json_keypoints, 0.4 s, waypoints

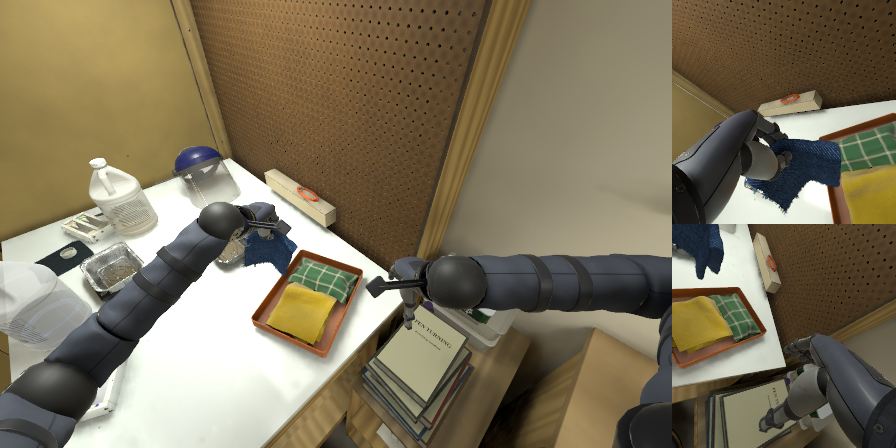R 411 -230 1123, 0 0 -100, 99 -16 0, 96, tips 15 -11 123, 21 105 124, 4 105 126, -13 105 122, -27 102 104. L 651 21 1137, 20 -8 -98, -91 36 -22, 0, tips 14 -46 121, 21 -60 125, 4 -58 125, -12 -54 121, -27 -56 110. Base. Head -14 42. Camera 131 -20 1619, 72 -18 -67, -24 -97 0
{"right": {"points": [410.9, -230.1, 1243.1, 353.4, -220.5, 1123.2, 467.9, -239.0, 1122.9], "thumb": [15.1, -11.2, 123.2], "index": [21.2, 104.5, 124.5], "middle": [4.3, 104.9, 125.6], "ring": [-12.6, 105.1, 121.6], "little": [-27.4, 101.6, 103.8]}, "left": {"points": [627.0, 30.2, 1253.9, 642.0, 24.2, 1134.6, 660.2, 16.9, 1138.9], "thumb": [14.1, -45.6, 121.5], "index": [21.0, -59.8, 125.4], "middle": [3.9, -58.4, 124.7], "ring": [-12.5, -54.2, 121.1], "little": [-27.4, -56.5, 109.6]}, "base": [0.0, 0.0, 0.000], "head": [-0.243, 0.732]}

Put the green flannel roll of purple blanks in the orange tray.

{"right": {"middle": [4.3, 105.1, 125.6], "ring": [-12.5, 104.9, 121.6], "little": [-27.5, 102.6, 103.3]}, "left": {"points": [663.7, -89.8, 1204.6, 682.7, -111.5, 1087.7, 695.4, -125.6, 1094.1], "thumb": [17.5, -57.9, 115.9], "index": [20.4, -48.6, 121.3], "middle": [4.2, -54.1, 122.8], "ring": [-12.5, -54.1, 121.1], "little": [-27.4, -56.4, 109.6]}, "head": [-0.246, 0.733]}
